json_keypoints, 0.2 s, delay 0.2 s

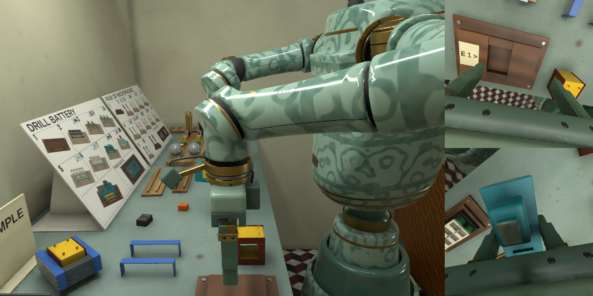R 398 90 921, 0 1 -100, 32 95 1, 58. L 379 400 901, 0 0 -100, 0 -100 0, 110. Base. Camera 366 833 1198, 4 -96 -29, -100 -4 -3
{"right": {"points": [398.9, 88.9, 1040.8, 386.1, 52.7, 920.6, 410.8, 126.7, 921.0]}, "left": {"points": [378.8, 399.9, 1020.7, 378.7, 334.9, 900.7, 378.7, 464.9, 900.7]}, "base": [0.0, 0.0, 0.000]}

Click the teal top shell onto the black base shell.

{"right": {"points": [388.6, 72.4, 1041.3, 387.6, 38.7, 921.2, 389.0, 106.9, 921.4]}, "left": {"points": [378.6, 399.8, 1020.8, 378.5, 334.9, 900.8, 378.5, 464.9, 900.9]}, "base": [0.0, 0.1, 0.000]}
